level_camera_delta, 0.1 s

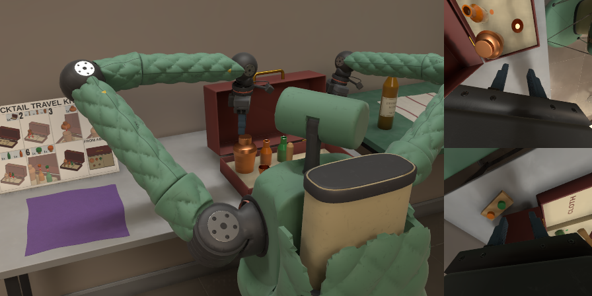R 430 819 1953, -26 96 -9, 24 -3 -97, 45. L 66 712 1562, 0 100 0, -12 0 -99, 40. Base. Camera 956, 0 45 89, 100 0 0

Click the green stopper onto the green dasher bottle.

R474538533501486507500 L500500500
